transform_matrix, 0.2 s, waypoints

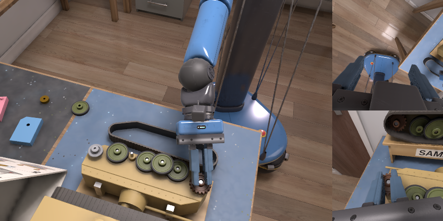R 613 -327 113, 85 1 -52, 2 -100 1, 16. L 632 3 328, 1 0 -100, 0 -100 0, 94. Base. Camera 868 -438 684, -61 7 -79, 6 100 4
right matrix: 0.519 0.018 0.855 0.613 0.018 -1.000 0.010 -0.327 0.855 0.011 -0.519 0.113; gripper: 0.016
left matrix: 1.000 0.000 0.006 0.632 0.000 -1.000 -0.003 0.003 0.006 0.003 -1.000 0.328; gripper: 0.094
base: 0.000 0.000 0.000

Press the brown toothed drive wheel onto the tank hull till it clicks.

right matrix: 0.562 0.022 0.827 0.613 0.016 -1.000 0.016 -0.326 0.827 0.004 -0.562 0.086; gripper: 0.000
left matrix: 1.000 0.000 0.000 0.638 0.000 -1.000 0.000 0.000 0.000 0.000 -1.000 0.325
